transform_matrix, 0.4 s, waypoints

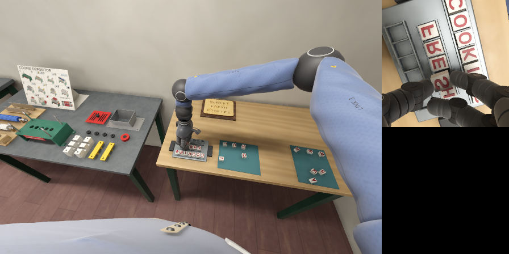R 583 224 60, -1 -1 -100, -99 17 1, 5, tips 0 -26 177, 15 14 178, -15 -11 160. Base. Camera 131 26 797, 60 22 -77, 34 -94 0
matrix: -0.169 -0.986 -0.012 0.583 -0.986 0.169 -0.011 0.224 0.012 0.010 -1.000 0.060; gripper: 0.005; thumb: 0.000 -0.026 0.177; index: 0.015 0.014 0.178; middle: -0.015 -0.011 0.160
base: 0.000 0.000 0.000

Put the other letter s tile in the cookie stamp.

matrix: -0.193 -0.981 -0.007 0.582 -0.981 0.193 -0.006 0.226 0.007 0.005 -1.000 0.055; gripper: 0.000; thumb: 0.000 -0.023 0.176; index: 0.015 0.012 0.177
